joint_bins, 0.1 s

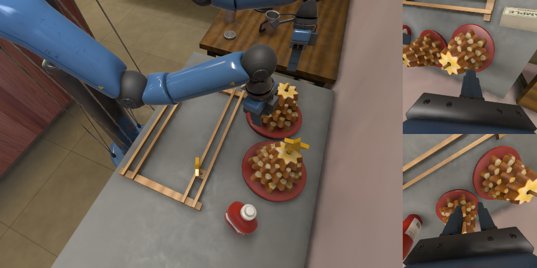R joints -14 27 87 1 -99 38, 621 -75 183, 24 8 -97, 39 91 17, 36. L joints 1 43 60 22 -97 -5, 690 147 198, 9 -37 -92, 15 92 -36, 0. Torso joints 828. Base. Camera 554 -456 712, -16 45 -88, 96 28 -3

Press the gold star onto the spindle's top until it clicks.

130 121 138 123 124 138 98 129 128 129 128 128 128 0 128 128 128 128
